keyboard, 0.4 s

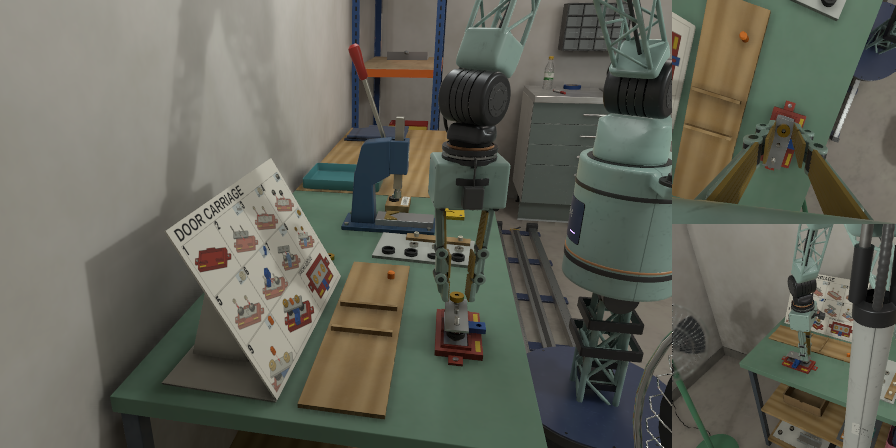R 219 457 861, 0 100 0, 100 0 -3, 34. Base. Camera 1338, 0 36 93, 100 1 0

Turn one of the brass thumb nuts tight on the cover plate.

> a1 q35
